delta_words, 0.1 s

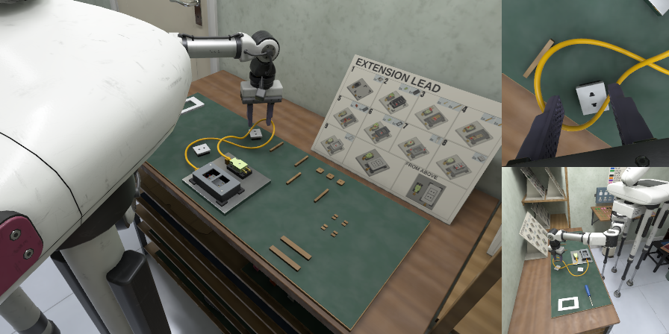R 38 547 847, -2 100 -1, -99 -2 -16, 45. Base. Camera 636, 2 65 76, 100 -2 0

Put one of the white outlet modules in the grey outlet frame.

R left 1 down 27 away 1 B500500500
